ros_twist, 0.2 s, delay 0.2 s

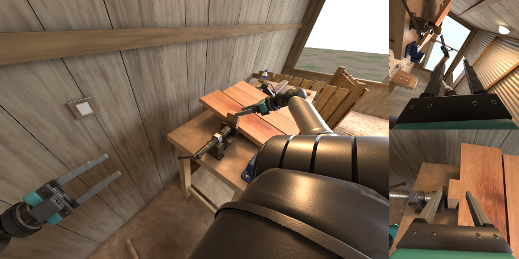R 280 -639 215, 79 -1 -62, -1 -100 1, 60. L 362 -56 280, -9 -99 11, 55 4 83, 45. Camera 68 -63 569, 52 -56 -64, -73 -68 0

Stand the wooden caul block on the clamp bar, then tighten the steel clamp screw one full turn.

right_twist: {linear: {x: -0.104, y: -0.001, z: 0.090}, angular: {x: 0.00, y: 0.00, z: 0.00}}
right_gripper: {position: 0.060}
left_twist: {linear: {x: -0.010, y: -0.102, z: -0.101}, angular: {x: 0.03, y: 1.70, z: -0.26}}
left_gripper: {position: 0.045}
